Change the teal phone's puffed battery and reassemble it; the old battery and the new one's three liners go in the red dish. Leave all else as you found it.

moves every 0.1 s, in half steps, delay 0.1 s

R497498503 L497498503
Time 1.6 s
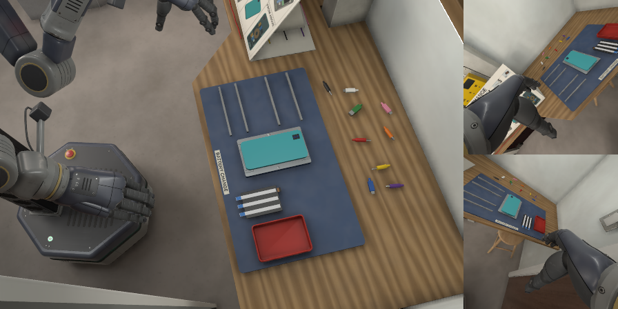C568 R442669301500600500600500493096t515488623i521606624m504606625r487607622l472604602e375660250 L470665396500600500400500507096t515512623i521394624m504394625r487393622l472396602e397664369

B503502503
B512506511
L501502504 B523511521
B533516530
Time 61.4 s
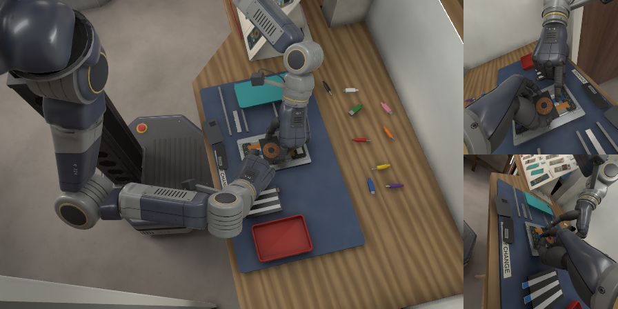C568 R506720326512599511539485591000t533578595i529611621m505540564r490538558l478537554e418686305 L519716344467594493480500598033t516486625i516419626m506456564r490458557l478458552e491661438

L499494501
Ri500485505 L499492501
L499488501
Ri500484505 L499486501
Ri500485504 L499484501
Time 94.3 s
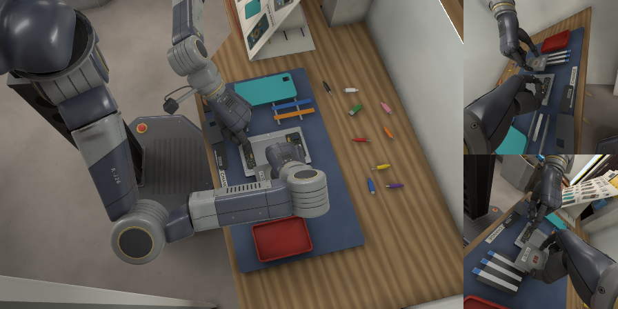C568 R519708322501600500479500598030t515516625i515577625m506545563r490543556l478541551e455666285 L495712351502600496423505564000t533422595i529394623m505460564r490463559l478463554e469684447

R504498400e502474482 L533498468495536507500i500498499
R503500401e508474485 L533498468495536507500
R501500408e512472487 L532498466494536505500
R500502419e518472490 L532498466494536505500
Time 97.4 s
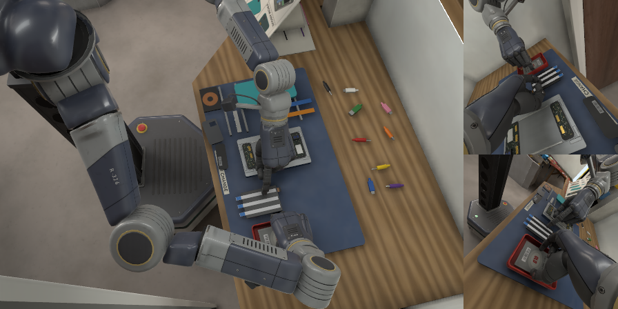C568 R521719290500600500479500598030t515516625i515577625m506544572r490541562l478539556e457659281 L513718332486599492478505597000t533422595i529390621m505460564r490463559l478463554e485668434

R499492501m500500501r500500502
R497488503500500500500t500499499r500500502l501500502
R497484503i500501500
R497480503
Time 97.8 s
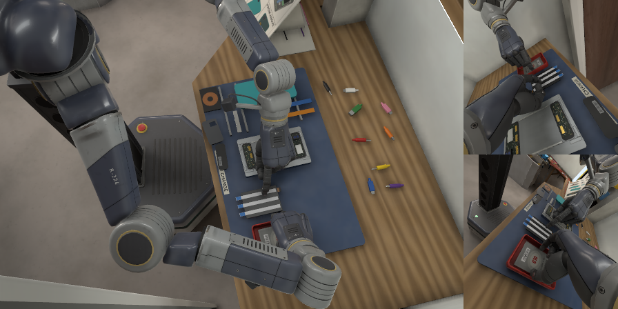C568 R521717290500600500479500598031t515515624i514578625m506544574r490540565l478540558e457659281 L513718332486599492478505597000t533422595i529390621m505460564r490463559l478463554e485668434

R499476501i501500500r500500501
R499474501t500500501
R497474503
R497476503
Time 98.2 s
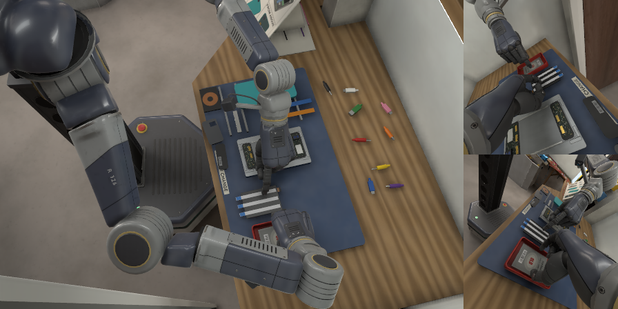C568 R521713290500600500479500598031t515515624i515579625m506544574r490540566l479539559e457658280 L513718332486599492478505597000t533422595i529390621m505460564r490463559l478463554e485668434

R499480501t500501500
R499488501
R497494503
hold
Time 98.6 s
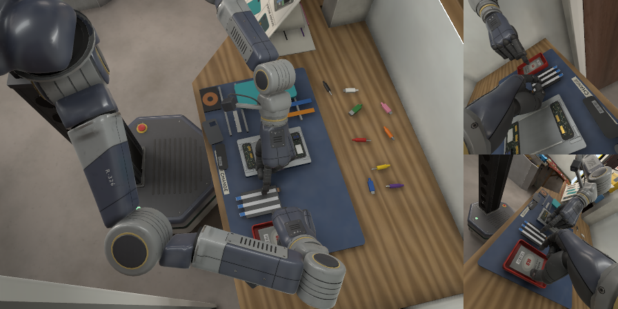C568 R521709290500600500479500598031t515516625i515579625m506544574r490540566l479539559e456657279 L513718332486599492478505597000t533422595i529390621m505460564r490463559l478463554e485668434

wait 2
Rt500499500i499501500
Rt500493501i499508501
Rt500484501i499518501
Rt500477499i500523498
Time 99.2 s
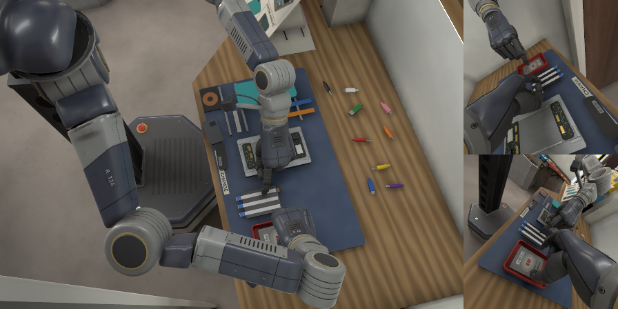C568 R521709290500600500479500598037t515512625i514584626m506544574r490540566l479539559e456657279 L513718332486599492478505597000t533422595i529390621m505460564r490463559l478463554e485668434

Rt500479498i501517497
hold
hold
hold
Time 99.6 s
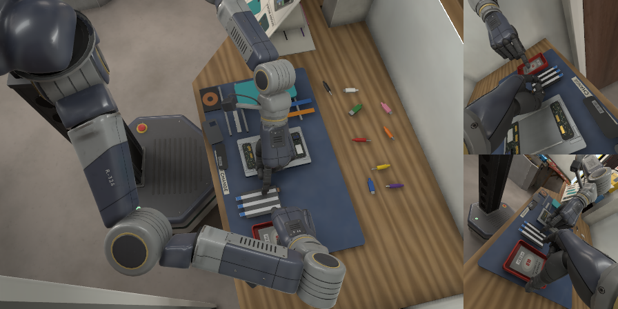C568 R521709290500600500479500598071t515488623i515604624m506544574r490540566l479539559e456657279 L513718332486599492478505597000t533422595i529390621m505460564r490463559l478463554e485668434

hold
R496498504500500497500t500508501i500492501
R493498507502502496500t500516501i500488501
R487498509502502493500t500515499i500488500
R484498509500502492500t500512494i500493498e473508494 L497498500
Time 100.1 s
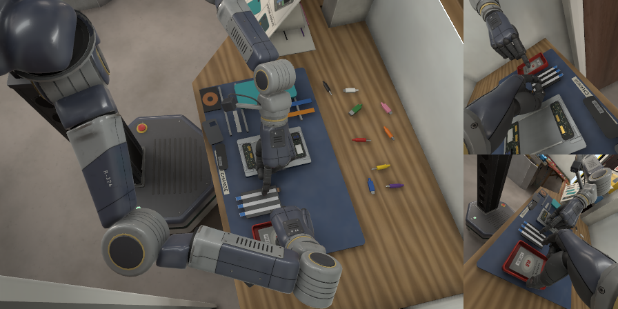C568 R520709291502600501480500598055t515499624i515594626m506544574r490540566l479539559e455658279 L513718332486599492478505597000t533422595i529390621m505460564r490463559l478463554e485668434

R482498510502502490500t501511487i500491488
R481498512503502489500t501510485i501488483
R476500516503502489500t501510488i501490485
R473502518502504487500t501512494i501490493 L497498503
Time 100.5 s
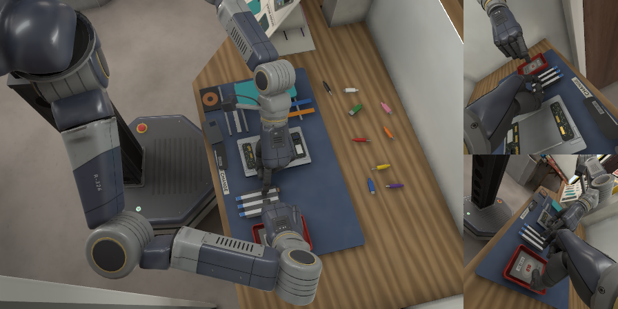C568 R517709293510599502481500598032t516514610i516579612m506544574r490540566l479539559e447661279 L513718332486599492478505597000t533422595i529390621m505460564r490463559l478463554e485668433

R467508524502502490500i501490498
R463512525502500493500t501511500i501488500
R464512526t501507500i501492500
R466514525i501495500
